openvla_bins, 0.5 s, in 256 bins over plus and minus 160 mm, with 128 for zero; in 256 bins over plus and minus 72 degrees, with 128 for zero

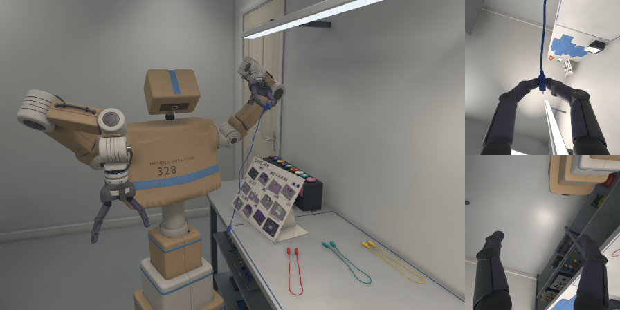R -314 213 893, 0 97 25, 80 -15 58, 126, tips 0 -74 146, 0 74 147. L 115 -169 1073, 12 69 -72, 89 24 38, 3, tips 0 10 145, 0 -10 146. Base. Camera 699, 0 -97 -25

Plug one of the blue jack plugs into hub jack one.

128 128 128 128 128 128 255 128 128 128 128 128 128 128 124 126 126 125 127 0 128 128 128 128 128 128 128 128 128
